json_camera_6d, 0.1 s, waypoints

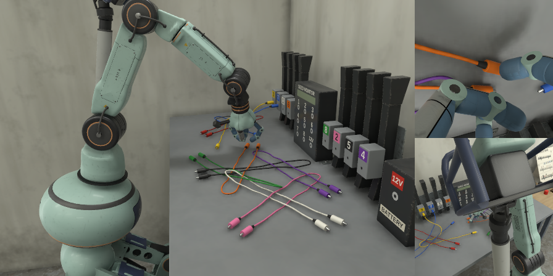R 138 19 1181, 18 77 61, 31 -63 71, 36, tips 0 29 102, 21 12 132, -21 13 132. Base. Camera 447, -6 -94 -33
{"arm": {"position": [0.138, 0.019, 1.181], "rotation": [-0.933, -0.063, 0.355, 0.313, -0.630, 0.711], "gripper": 0.036, "thumb": [0.000, 0.029, 0.102], "index": [0.021, 0.012, 0.132], "middle": [-0.021, 0.013, 0.132]}, "base": [0.000, 0.000, 0.000]}

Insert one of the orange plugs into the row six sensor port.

{"arm": {"position": [0.139, 0.041, 1.187], "rotation": [-0.936, -0.060, 0.348, 0.306, -0.630, 0.714], "gripper": 0.035, "thumb": [0.000, 0.028, 0.102], "index": [0.021, 0.012, 0.132], "middle": [-0.021, 0.013, 0.132]}, "base": [0.000, 0.000, 0.000]}
